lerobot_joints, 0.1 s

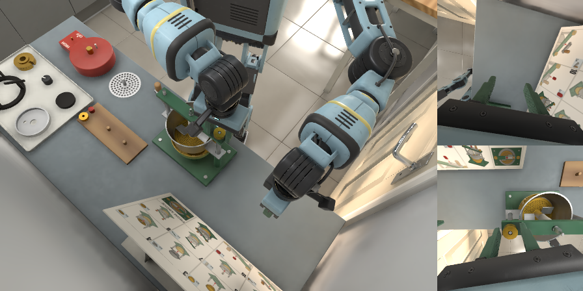R joints 105 -15 -97 50 -82 86 73, 494 124 221, 1 0 -100, -15 -99 0, 40. L joints 90 34 -81 61 80 -89 95, 593 307 153, 0 1 -100, 93 -36 0, 60. Torso joints 503. Base. Camera 832 217 884, -42 -11 -90, -32 95 3
{"right_j1.pos": 105.4, "right_j2.pos": -14.9, "right_j3.pos": -97.2, "right_j4.pos": 49.5, "right_j5.pos": -81.9, "right_j6.pos": 86.4, "right_j7.pos": 72.7, "right_grip.pos": 36, "left_j1.pos": 90.4, "left_j2.pos": 34.3, "left_j3.pos": -80.7, "left_j4.pos": 61.1, "left_j5.pos": 80.4, "left_j6.pos": -88.5, "left_j7.pos": 94.8, "left_grip.pos": 54, "t1.pos": 502.7, "forward.pos": 0.0, "left.pos": 0.0, "turn_left.pos": 0.0}

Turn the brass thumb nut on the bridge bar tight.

{"right_j1.pos": 105.0, "right_j2.pos": -14.6, "right_j3.pos": -96.4, "right_j4.pos": 49.9, "right_j5.pos": -82.7, "right_j6.pos": 86.6, "right_j7.pos": 47.4, "right_grip.pos": 36, "left_j1.pos": 90.4, "left_j2.pos": 34.3, "left_j3.pos": -80.7, "left_j4.pos": 61.1, "left_j5.pos": 80.4, "left_j6.pos": -88.5, "left_j7.pos": 94.8, "left_grip.pos": 54, "t1.pos": 502.7, "forward.pos": 0.0, "left.pos": 0.0, "turn_left.pos": 0.0}
